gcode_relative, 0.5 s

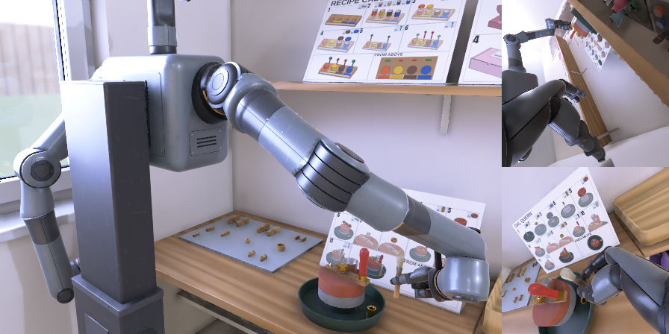R 339 -481 135, 4 90 -43, 92 -20 -33, 0, tips 16 34 123, 24 54 124, 6 45 63, -14 43 56. L 91 265 114, 88 34 32, -28 93 -22, 96, tips 17 13 122, 29 -106 123, 6 -107 125, -18 -107 121. Base. Camera -547 -792 614, 73 64 -23, 66 -75 0

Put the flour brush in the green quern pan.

T1 G91 G1 X-3.3 Y37.0 Z-34.9 A0.1 B1.4 C-1.6 S0.0
T1 M100 (thumb) 1.3 0.6 -0.8
